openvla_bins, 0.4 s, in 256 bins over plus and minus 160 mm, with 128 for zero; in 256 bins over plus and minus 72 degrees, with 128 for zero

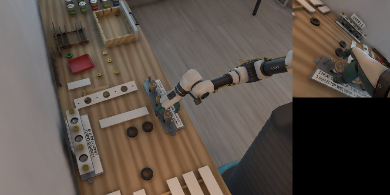R 104 77 1304, -2 61 79, -94 26 -22, 74, tips 15 2 124, 23 91 125, 7 91 126, -10 42 63, -22 40 57. Base. Camera 1158, 0 -60 -80

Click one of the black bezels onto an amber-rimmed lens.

122 124 94 128 128 128 196 128 128 128 128 128 128 128 128 128 128 127 129 128 128 129 128 128 128
